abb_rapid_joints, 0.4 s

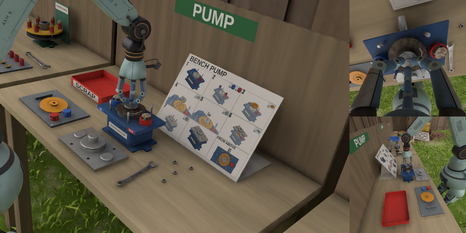R joints 10 19 107 2 47 121, 449 -83 148, 1 0 -100, -68 -74 -1, 15, tips 0 -15 147, 14 7 146, -13 8 146. Torso joints 287. Base. Camera -324 -1022 758, 64 60 -48, 73 -68 12
MoveAbsJ [10.4,18.6,107.1,1.7,46.8,121.0], vmax, fine, tool0;
g_MoveTo 15.0;
Set_thumb [0.0,-15.5,146.8];
Set_index [13.5,7.3,146.5];
Set_middle [-13.5,8.1,146.3];
Set_torso [287.5];
Set_base [0.0,0.0,0.0];

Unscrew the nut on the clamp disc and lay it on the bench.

MoveAbsJ [10.3,19.2,107.4,1.6,45.9,130.7], vmax, fine, tool0;
g_MoveTo 14.8;
Set_thumb [0.0,-15.9,146.8];
Set_index [14.1,6.6,146.5];
Set_middle [-13.6,8.1,146.2];
